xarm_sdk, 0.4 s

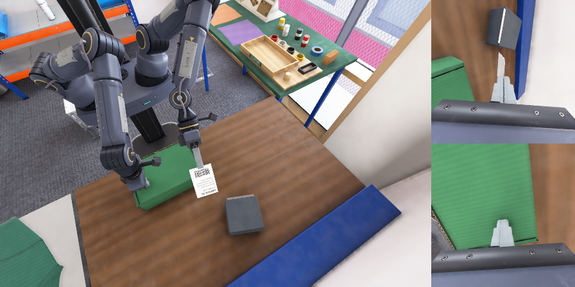R 544 -83 91, 0 0 -100, 98 -17 0, 0. L 627 119 192, 75 -17 -64, 63 -14 76, 0. Base. Camera 904 49 784, -47 23 -86, 50 87 -4
right.set_servo_cartesian([543.8, -83.2, 91.3, 179.9, -0.1, 79.9])
right.set_gripper_position(0)
left.set_servo_cartesian([626.6, 118.7, 192.3, 130.1, 0.1, 77.3])
left.set_gripper_position(1)
base.move(0.0, 0.0, 0.0)

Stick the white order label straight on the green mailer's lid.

right.set_servo_cartesian([543.5, -83.4, 87.7, 180.0, 0.0, 79.9])
left.set_servo_cartesian([563.3, 39.4, 192.5, 130.1, -0.1, 84.8])
left.set_gripper_position(0)
